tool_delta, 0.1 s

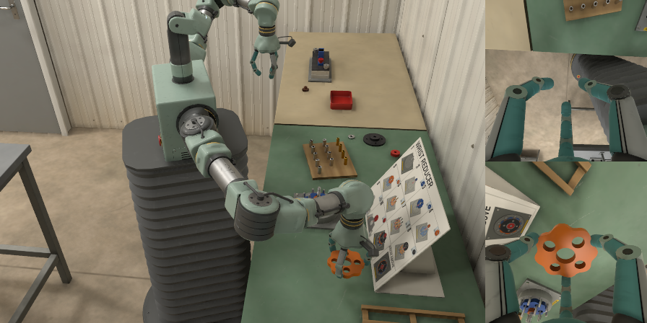R 253 1003 894, 1 100 -1, -100 1 1, 91, tips 0 -55 146, 41 24 146, -50 29 147. L 66 769 1631, 0 100 0, 42 0 -91, 45, tips 0 31 147, 27 -15 147, -27 -15 147. Base. Camera 1965, -2 59 81, 100 4 0

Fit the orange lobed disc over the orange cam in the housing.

R435518484499499500485t500527495i467480488m535479493 L500500500500500500499t500500500i500500500m500501500 B500500500
